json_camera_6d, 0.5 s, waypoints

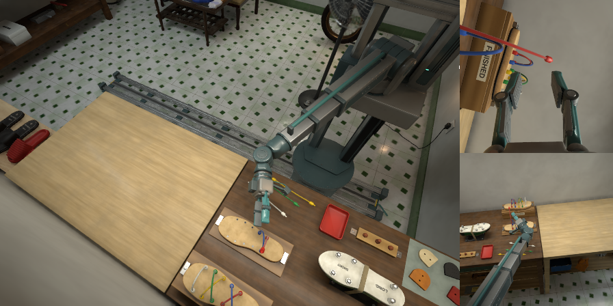R 101 217 772, -10 86 -49, 33 -44 -84, 42. Base. Camera 947, -1 -54 -84
{"arm": {"position": [0.101, 0.217, 0.772], "rotation": [0.939, 0.246, 0.242, 0.330, -0.439, -0.835], "gripper": 0.042}, "base": [0.000, 0.000, 0.000]}

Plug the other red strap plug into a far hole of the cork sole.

{"arm": {"position": [0.093, 0.245, 0.741], "rotation": [0.484, 0.374, 0.791, 0.851, -0.411, -0.327], "gripper": 0.042}, "base": [0.000, 0.000, 0.000]}
